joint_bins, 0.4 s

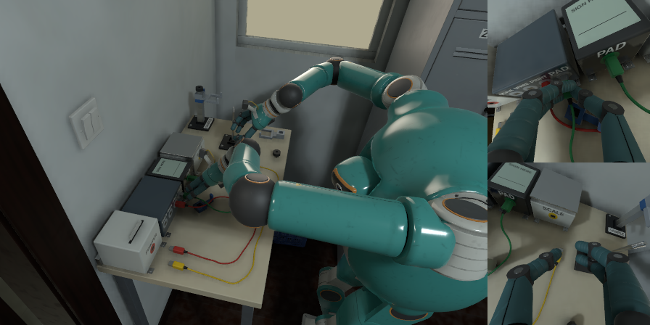R joints 55 69 -47 130 40 -82 139, 496 -242 129, 68 -4 -73, 25 -93 28, 20, tips 0 -19 145, 12 18 146, -12 18 147. L joints 96 23 -95 86 -134 77 -17, 577 -6 52, 67 14 -72, -23 -89 -39, 0, tips 0 11 145, 12 3 142, -12 -13 147. Torso joints 484. Base. Camera 300 606 745, 15 -74 -65, -97 -23 4

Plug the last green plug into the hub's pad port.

128 128 128 127 128 128 128 41 128 128 128 128 128 128 128 128 128 128 127 128 124 129 126 125 0 128 121 123 128 134 125 128 135 123 128 128 128 128
